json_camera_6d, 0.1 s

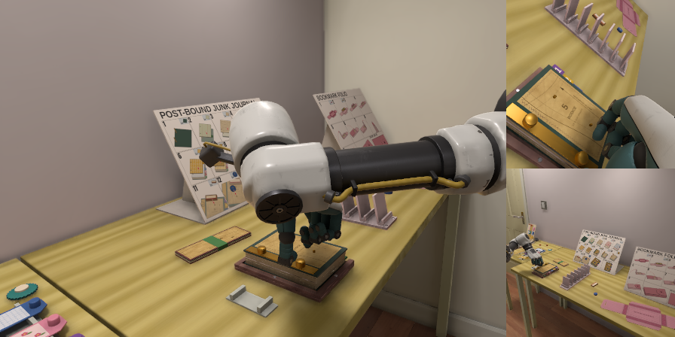R 73 132 522, 6 97 25, 59 -24 77, 19, tips 17 23 107, 17 71 107, 7 44 74, -10 40 66, -21 39 60. Base. Camera 1092, -5 -97 -25
{"arm": {"position": [0.073, 0.132, 0.522], "rotation": [-0.804, -0.106, 0.585, 0.592, -0.235, 0.771], "gripper": 0.019, "thumb": [0.017, 0.023, 0.107], "index": [0.017, 0.071, 0.107], "middle": [0.007, 0.044, 0.074], "ring": [-0.010, 0.040, 0.066], "little": [-0.021, 0.039, 0.060]}, "base": [0.000, 0.000, 0.000]}

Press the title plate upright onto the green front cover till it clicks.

{"arm": {"position": [0.073, 0.125, 0.521], "rotation": [-0.882, -0.069, 0.466, 0.468, -0.248, 0.848], "gripper": 0.019, "thumb": [0.016, 0.023, 0.107], "index": [0.017, 0.071, 0.107], "middle": [0.007, 0.044, 0.074], "ring": [-0.010, 0.040, 0.066], "little": [-0.021, 0.039, 0.059]}, "base": [0.000, 0.000, 0.000]}
